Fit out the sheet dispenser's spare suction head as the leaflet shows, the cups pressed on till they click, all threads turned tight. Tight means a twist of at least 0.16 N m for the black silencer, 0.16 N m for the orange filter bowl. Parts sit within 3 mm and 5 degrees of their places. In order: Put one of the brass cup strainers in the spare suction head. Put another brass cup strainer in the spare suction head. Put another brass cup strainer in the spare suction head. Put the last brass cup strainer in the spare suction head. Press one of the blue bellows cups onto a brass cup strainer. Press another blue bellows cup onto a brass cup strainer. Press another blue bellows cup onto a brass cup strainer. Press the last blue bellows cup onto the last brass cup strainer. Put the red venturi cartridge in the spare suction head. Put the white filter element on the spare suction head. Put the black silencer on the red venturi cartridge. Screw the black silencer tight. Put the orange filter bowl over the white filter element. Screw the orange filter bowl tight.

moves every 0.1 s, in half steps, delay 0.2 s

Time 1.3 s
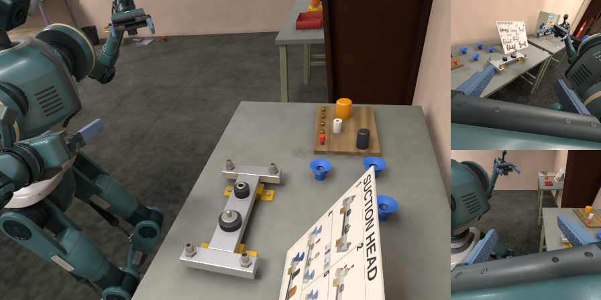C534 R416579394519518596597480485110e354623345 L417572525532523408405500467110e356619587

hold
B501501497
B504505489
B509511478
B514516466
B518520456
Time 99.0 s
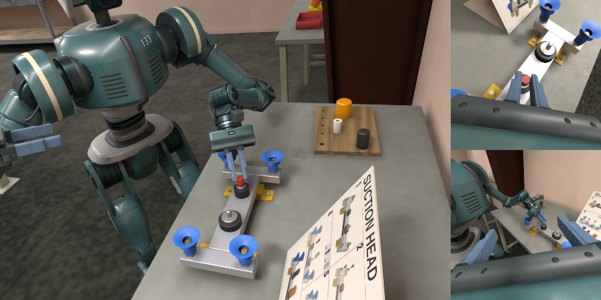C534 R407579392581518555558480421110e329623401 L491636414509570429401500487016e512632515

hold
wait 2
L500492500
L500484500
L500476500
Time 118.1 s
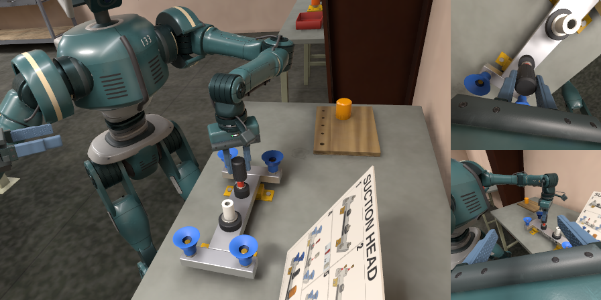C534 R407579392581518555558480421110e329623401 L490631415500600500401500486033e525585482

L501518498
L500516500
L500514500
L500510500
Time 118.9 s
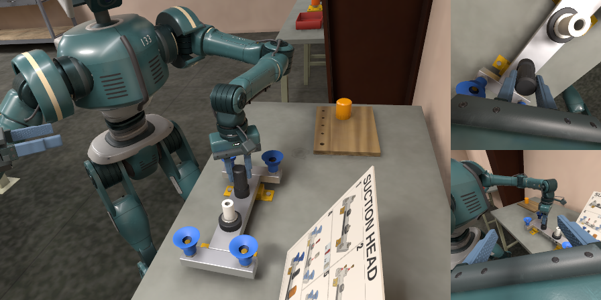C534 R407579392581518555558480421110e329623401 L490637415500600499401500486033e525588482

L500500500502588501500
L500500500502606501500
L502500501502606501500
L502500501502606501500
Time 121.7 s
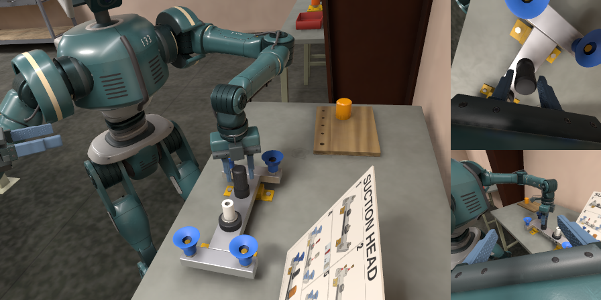C534 R407579392581518555558480421110e329623401 L490637415500600500599500514044e525582482

L500500500500390500500
L500500500498390499500
L500500500498390499500
L500500500498388499500
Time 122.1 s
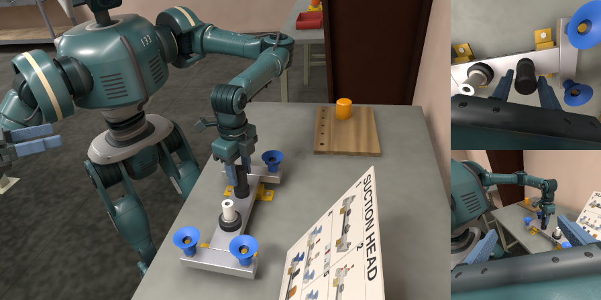C534 R407579392581518555558480421110e329623401 L490637415500600500565500576044e525584482

L500500500500388500500
L499500502500390500500
L500500500498392499500
L498500499498392499500
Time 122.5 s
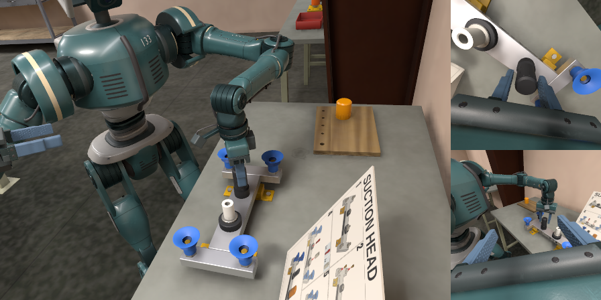C534 R407579392581518555558480421110e329623401 L490637415500600500478500597044e525585482

L500500500498390499500
L500502500498390499500
L500500500500388500500
L500500500500390500500
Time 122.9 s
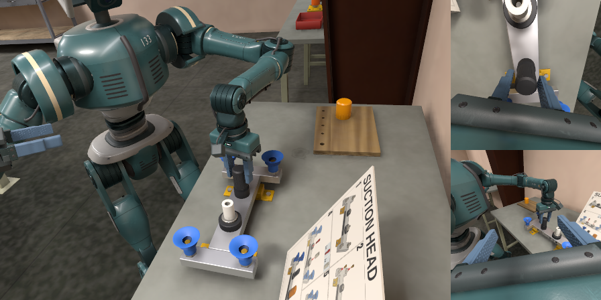C534 R407579392581518555558480421110e329623401 L490637415500600500414500550044e525587482

L500500500498390499500
L499502502498390499500
L500500500498392499500
L500500500500390500500
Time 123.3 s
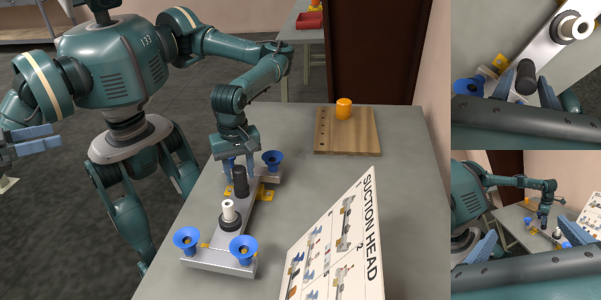C534 R407579392581518555558480421110e329623401 L490637415500600500404500471044e525589482

L498500499500388500500
L500500500500390500500
L500500500499390497500
L500500500499390497500
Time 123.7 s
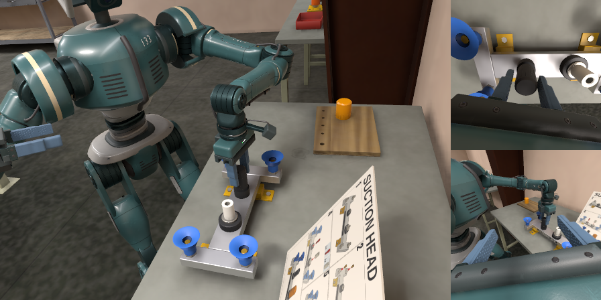C534 R407579392581518555558480421110e329623401 L490637415500600500456500410044e524591482

L498500499500390500500
L500502500500390500500
L500500500498398499480
L499500502498438499500
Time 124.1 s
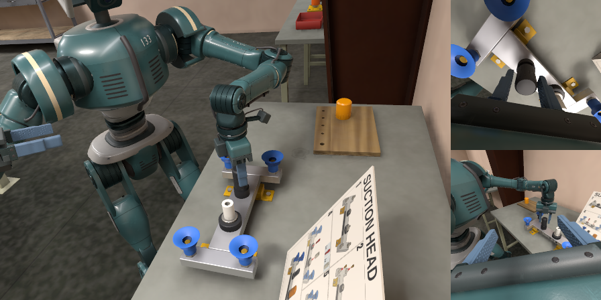C534 R407579392581518555558480421110e329623401 L490637415500600500536500407044e523594482

L499500502500488500500
L499500502502544501500
L499500502502588501500
L499500502502608501500
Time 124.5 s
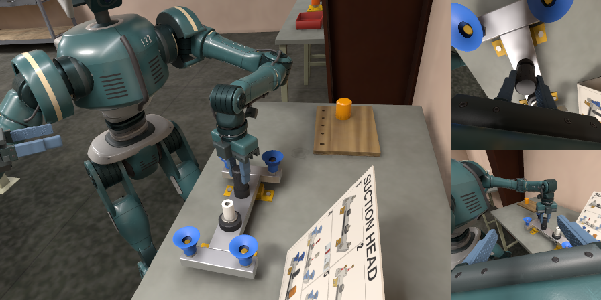C534 R407579392581518555558480421110e329623401 L490637415500600499563499423033e523595482

L499500502502610501500
L501500503504610502500
L502500501504608500500
L502500501503610499500
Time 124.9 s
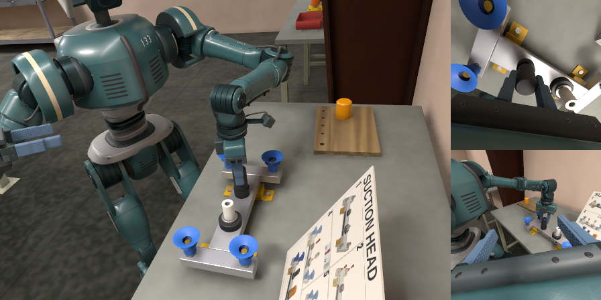C534 R407579392581518555558480421110e329623401 L490637415500600499490499400033e524593482

L502500501503610499500
L502500501503610499500
L500500500503608499500
L500500500503610499500
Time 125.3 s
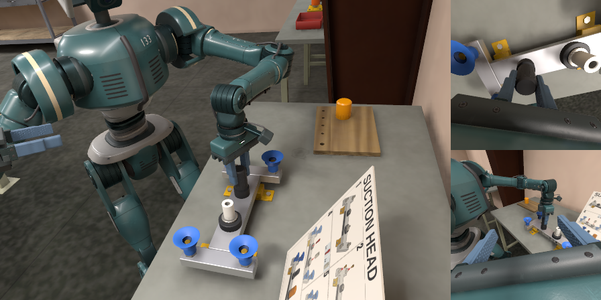C534 R407579392581518555558480421110e329623401 L489637415500600499421499439033e524590483

L500500500503610499500
L500500500503610499500
L500500500503610499500
L500500500503608499500
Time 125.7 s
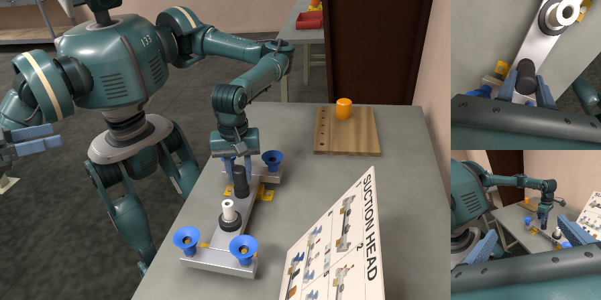C534 R407579392581518555558480421110e329623401 L490637415499600499401499516033e525588483

L500500500501610498500
L500500500501610498500
L500500500501610498500
L500500500501610498500
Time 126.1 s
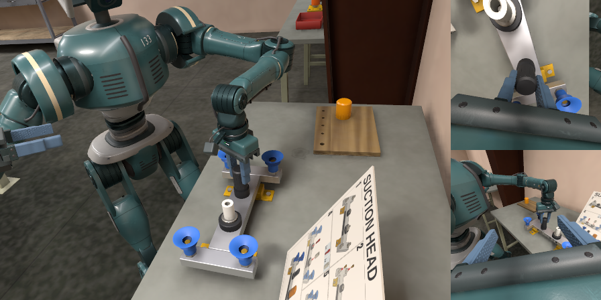C534 R407579392581518555558480421110e329623401 L490637415499600499444500583033e525586483

L500500500501610498500
L500500500501610498500
L500500500501610498500
L500500500501610498500
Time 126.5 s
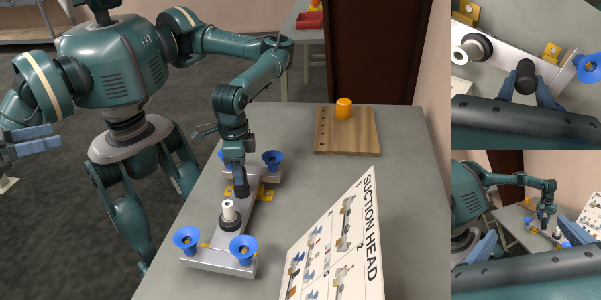C534 R407579392581518555558480421110e329623401 L490637415499600499512501599033e525585483

L500500500501610498500
L500500500501610498500
L500500500501610498500
L502498501501610498500
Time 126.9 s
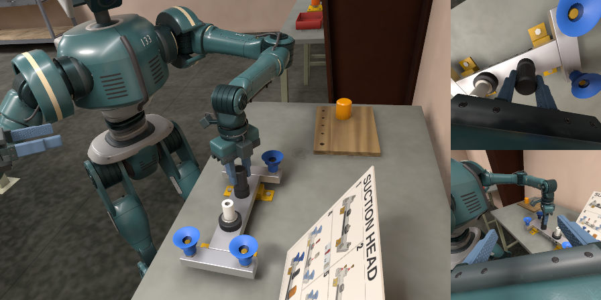C534 R407579392581518555558480421110e329623401 L489637415499600499586501550033e525583482

L502498501501602498500
L502498501501564498500
L502498501501524498500
hold
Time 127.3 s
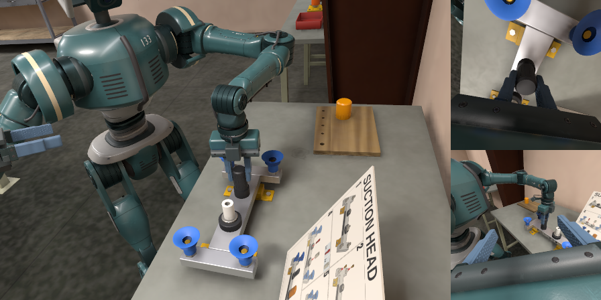C534 R407579392581518555558480421110e329623401 L489637415499600499597501477033e526582482

hold
L502498501501500498511
L502498501501496498500
L502498501501456498500
L502498501501414498500
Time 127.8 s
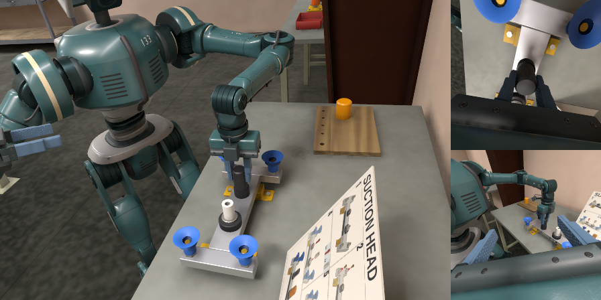C534 R407579392581518555558480421110e329623401 L489637415499600499596501473033e526582482

L502498501501392498500
L500500500499388497500
L498502499498390499500
L497502501500392500500
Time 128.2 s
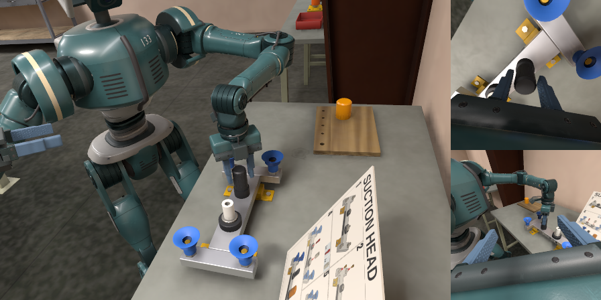C534 R407579392581518555558480421110e329623401 L490637415500600500594500535044e525583482

L500500500500392500500
L500500500498388499500
L500500500498388499500
L500500500498390499500
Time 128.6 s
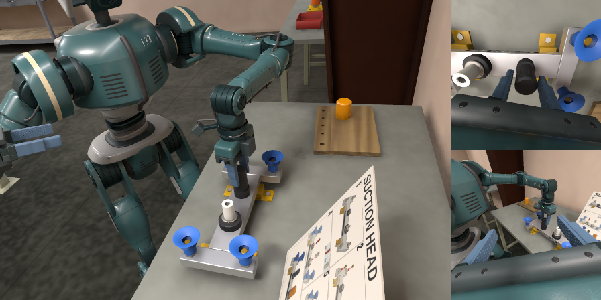C534 R407579392581518555558480421110e329623401 L490637415500600500539500592044e525584482

L500500500500390500500
L500500500500388500500
L500500500498388499500
L500500500498390499500
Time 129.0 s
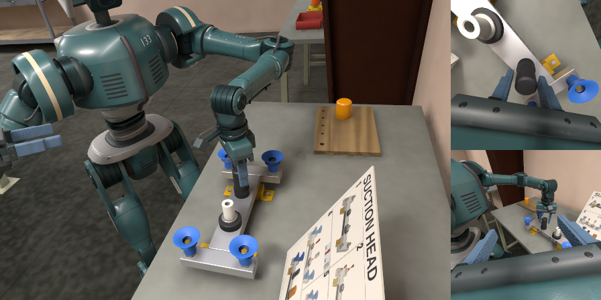C534 R407579392581518555558480421110e329623401 L490637415500600500459500591044e525586482

L499502502498390499500
L500502500498390499500
L500500500498390499500
L500500500500390500500
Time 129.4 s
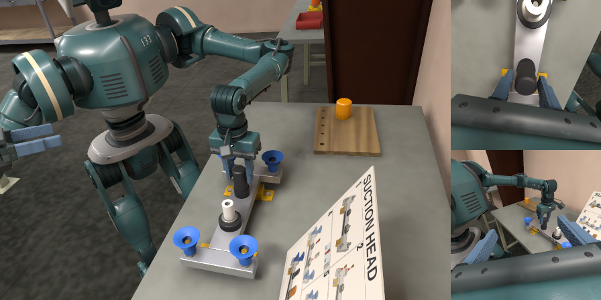C534 R407579392581518555558480421110e329623401 L489637415500600500405500532044e525587482

L500500500500390500500
L500500500498390499500
L500500500498390499500
L499500502500388500500
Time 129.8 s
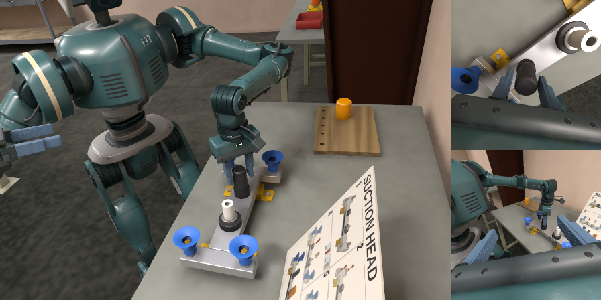C534 R407579392581518555558480421110e329623401 L490637415500600500412500452044e524590482

L500500500500388500500
L500500500498390499500
L500500500501390498500
L500500500500390500500
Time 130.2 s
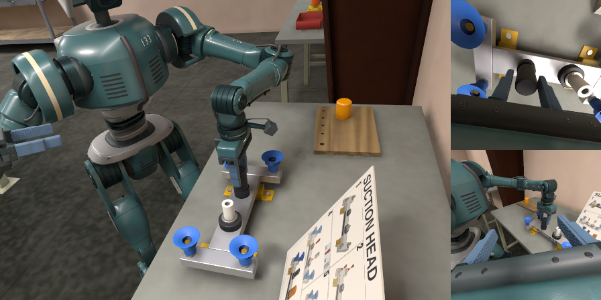C534 R407579392581518555558480421110e329623401 L490637415500600500475500403044e524592482

L498500499498390499500
L500500500498398499480
L500502500500436500500
L500502500500486500500
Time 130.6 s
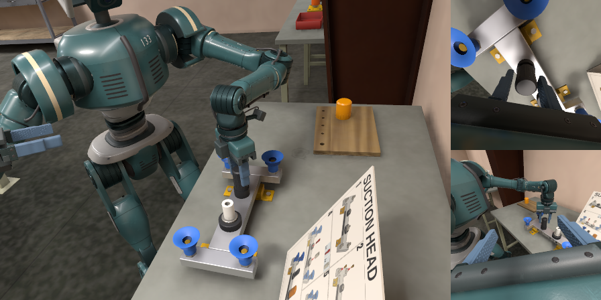C534 R407579392581518555558480421110e329623401 L490637415500600499545500411044e523595482

L500500500502544501500
L500500500502588501500
L500500500502606501500
L500500500502610501500
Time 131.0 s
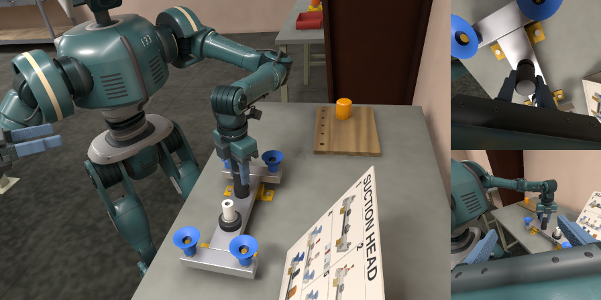C534 R407579392581518555558480421110e329623401 L490637415500600500550500413033e523595482

L499500502502610501500
L499500502502612501500
L500500500502610501500
L500500500503610499500
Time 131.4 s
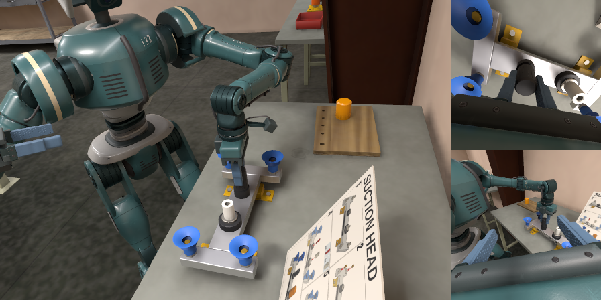C534 R407579392581518555558480421110e329623401 L490637415500600499481499402033e524592482

L500500500503610499500
L500500500503610499500
L500500500503610499500
L500498500503608499500
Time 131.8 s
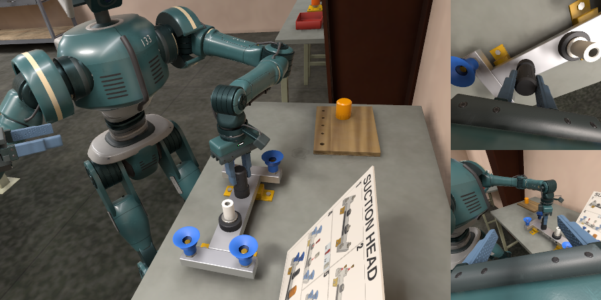C534 R407579392581518555558480421110e329623401 L490638415500600499410499456033e524590483

L502498501503610499500
L502498501503610497500
L502498501503610497500
L500498500503608499500
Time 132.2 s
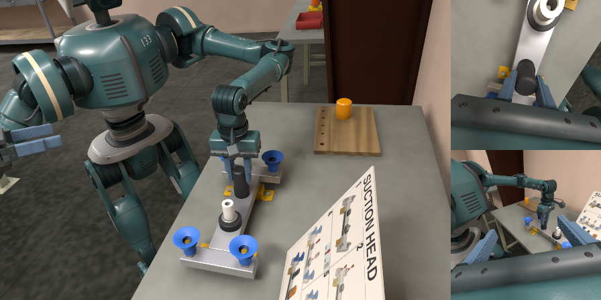C534 R407579392581518555558480421110e329623401 L489638415499600499403499526033e525588483

L500498500503610499500
L502498501503610499500
L502498501503608499500
L502498501503610499500
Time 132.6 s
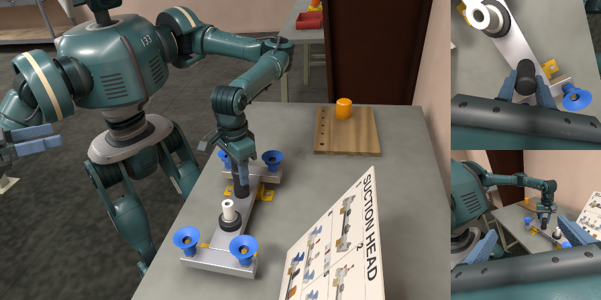C534 R407579392581518555558480421110e329623401 L489638415500600499453500588033e525586482

L502498501503610499500
L502498501503610499500
L502498501503608499500
L502498501503610499500
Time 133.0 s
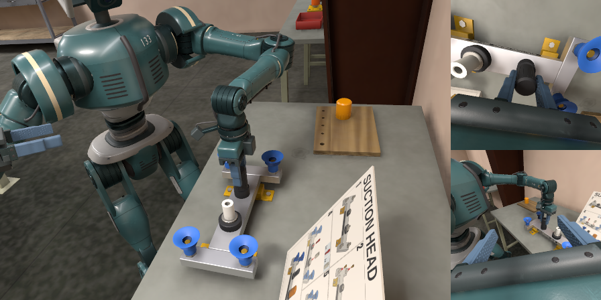C534 R407579392581518555558480421110e329623401 L489638415499600499542501591033e525585483

L502498501503610499500
L502498501501610498500
L502498501501610498500
L502498501502602496500
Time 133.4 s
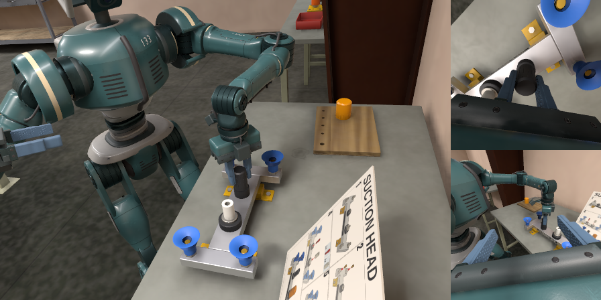C534 R407579392581518555558480421110e329623401 L489638415499600499595501532033e526584483

L502498501502564496500
hold
L502498501501504498500
hold
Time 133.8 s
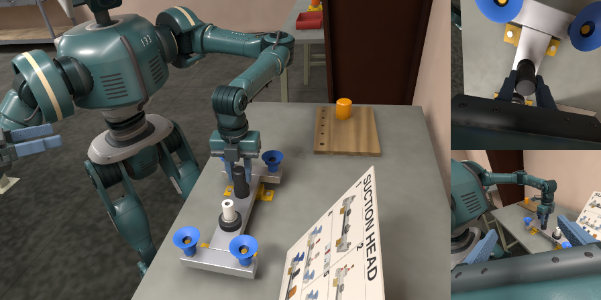C534 R407579392581518555558480421110e329623401 L489638415499600499597501474033e526583483

hold
L502498501501502498511
L502498501501496498500
L502498501501456498500
L498500499501414498500
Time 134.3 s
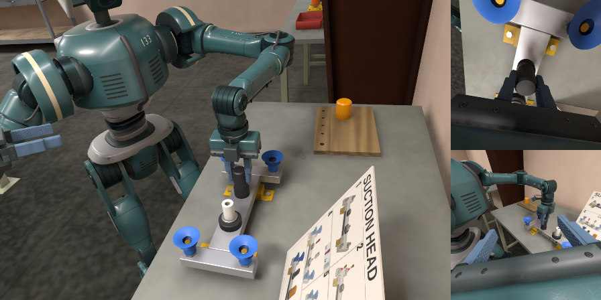C534 R407579392581518555558480421110e329623401 L489638415499600499596501472033e526583483

L498502499500394500500
L498500499498390499500
L500500500498390499500
L500500500500390500500e500498500
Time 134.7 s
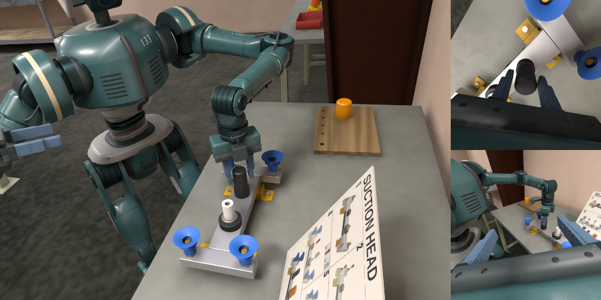C534 R407579392581518555558480421110e329623401 L490638415500600500594500534044e525583482

L500500500500388500500
L500500500498388499500
L499502502498392499500
L499500502500390500500
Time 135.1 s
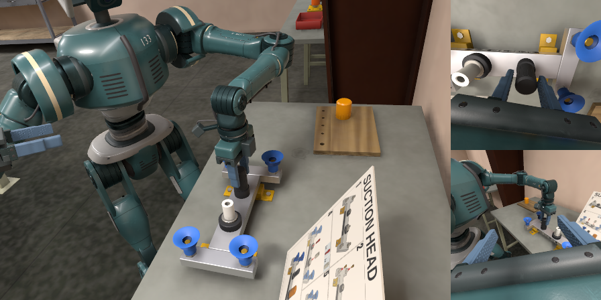C534 R407579392581518555558480421110e329623401 L490638415500600500538500592044e525583482

L500500500500390500500
L501500498498390499500
L500500500498390499500
L499500502498390499500
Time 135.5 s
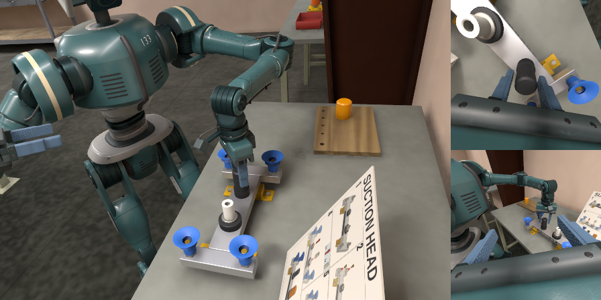C534 R407579392581518555558480421110e329623401 L490638415500600500459500591044e525585482

L500500500498390499500
L500500500500390500500
L500500500500390500500
L500500500498390499500
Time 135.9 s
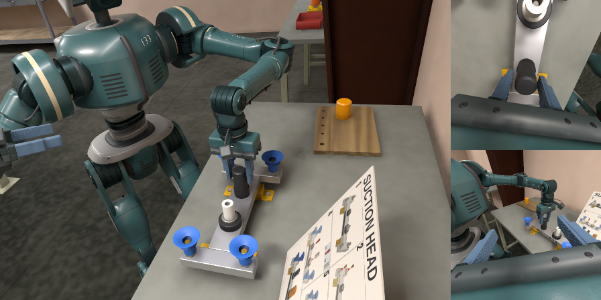C534 R407579392581518555558480421110e329623401 L490638415500600500409500541044e525586482

L500500500498390499500
L500502500500392500500
L500502500500390500500
L498500499498390499500
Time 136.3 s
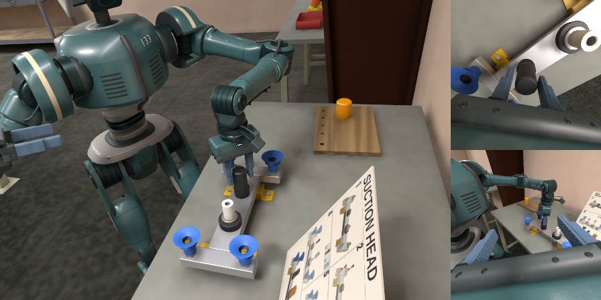C534 R407579392581518555558480421110e329623401 L490638415500600500408500462044e525588482

L498498499498388499500
L500500500501390498500
L500502500501390498500
L500500500498390499500
